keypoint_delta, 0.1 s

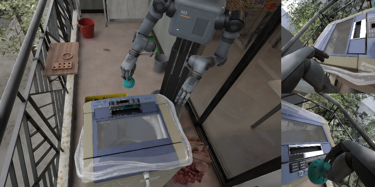R -8 728 721, 0 100 0, -60 0 -80, 17, tips 16 28 123, 25 63 124, 6 61 124, -14 43 56. L 324 777 633, -5 100 -7, 57 9 82, 96, tips 17 13 122, 29 -106 123, 6 -107 125, -18 -107 121. Base. Camera 1770, 7 77 63, 100 -9 0

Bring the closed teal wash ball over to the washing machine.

R502499498491500488509500512t502519494i499491497m500491496r500499501 L502500499500500500500500500 B499500495
